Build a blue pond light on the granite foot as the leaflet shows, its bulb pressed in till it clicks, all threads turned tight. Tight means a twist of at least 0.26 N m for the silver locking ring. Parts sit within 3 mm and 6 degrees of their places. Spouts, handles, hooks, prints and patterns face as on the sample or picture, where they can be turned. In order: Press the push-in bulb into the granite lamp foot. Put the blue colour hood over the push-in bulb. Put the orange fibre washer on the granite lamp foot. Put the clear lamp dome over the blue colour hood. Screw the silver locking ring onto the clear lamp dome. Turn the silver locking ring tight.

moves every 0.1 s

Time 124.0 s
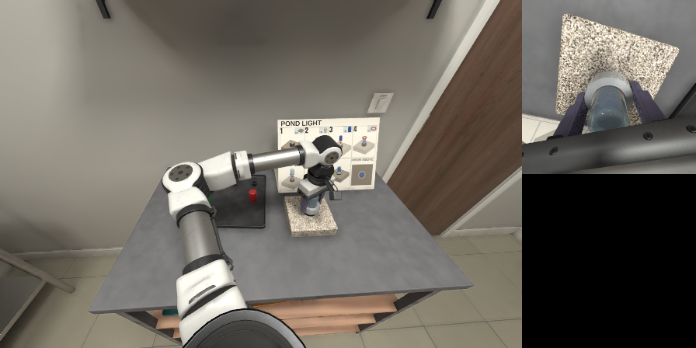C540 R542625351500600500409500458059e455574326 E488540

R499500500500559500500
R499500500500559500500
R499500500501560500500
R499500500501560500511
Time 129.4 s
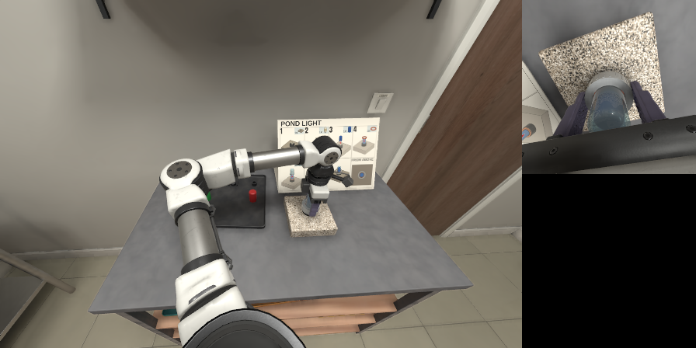C540 R542625351501600500486500401059e455572326 E488540

R499500500501559501500
R499500500500559500500
R499500500500559500500e498509500
R499500501501559500500
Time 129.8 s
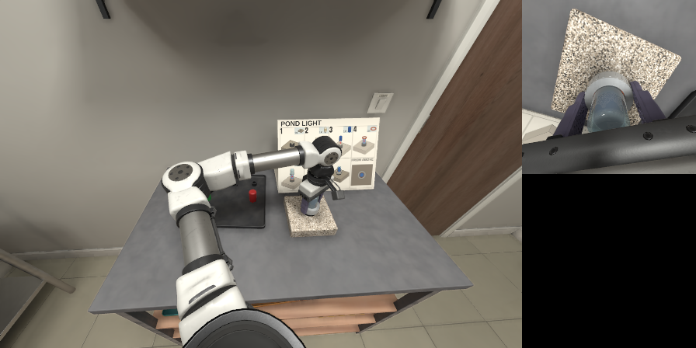C540 R542625351500600500414500449059e455574326 E488540

R499500501501559500500
R499500501500559500500
R499500501500559500500
R499500501501559500511
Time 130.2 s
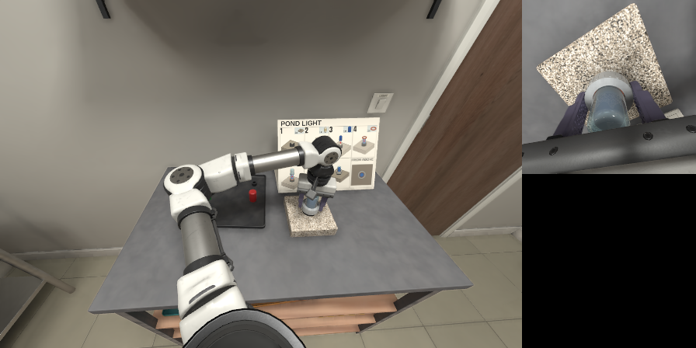C540 R542625351500600499406500534059e456576326 E488540

R499500501501559500500
R499500501501551500500
R500500500500510500500e502503501
R500500500500466500500
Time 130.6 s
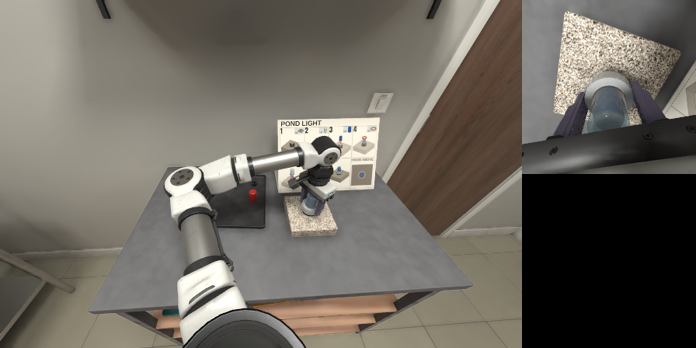C540 R542626351500600500441501580059e456578327 E488540

R499500500500444500500
R499500501500440500500
R500500501500441500500
R501500500500441500500
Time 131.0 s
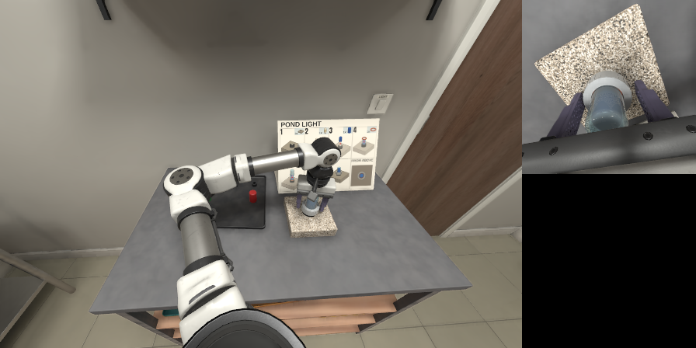C540 R542626351500600500400500508070e455576326 E488540

R500500499500441500500e501498500
R500500500500441500500
R500500500500441499500
R500500500500441499500
